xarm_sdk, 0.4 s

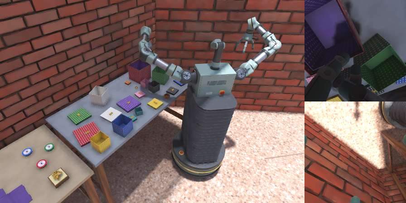R 398 -420 1126, 0 0 -100, 0 100 0, 142, tips 0 -82 147, 71 41 147, -71 41 147. L 474 487 1065, 4 -4 -100, 75 -66 6, 28, tips 0 -34 130, 13 -12 155, -13 -6 155. Base. Camera -1245 589 1936, 76 -6 -64, -9 -100 -1
right.set_servo_cartesian([398.3, -419.9, 1126.2, 179.9, -0.1, 180.0])
right.set_gripper_position(850)
right.move_thumb(0.0, -81.8, 146.7)
right.move_index(70.7, 40.8, 146.7)
right.move_middle(-70.7, 40.8, 146.7)
left.set_servo_cartesian([474.3, 486.7, 1065.2, 176.7, 0.0, 48.4])
left.set_gripper_position(167)
left.move_thumb(0.0, -33.9, 129.6)
left.move_index(12.5, -11.8, 155.0)
left.move_middle(-13.2, -6.5, 155.4)
base.move(0.0, 0.0, 0.0)

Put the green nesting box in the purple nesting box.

right.set_servo_cartesian([398.7, -419.5, 1126.2, 179.9, -0.1, 180.0])
left.set_servo_cartesian([443.8, 381.1, 1028.3, 179.1, 0.1, 56.9])
left.set_gripper_position(158)
left.move_thumb(0.0, -33.9, 129.5)
left.move_index(12.7, -11.8, 155.1)
left.move_middle(-15.6, -8.1, 155.5)
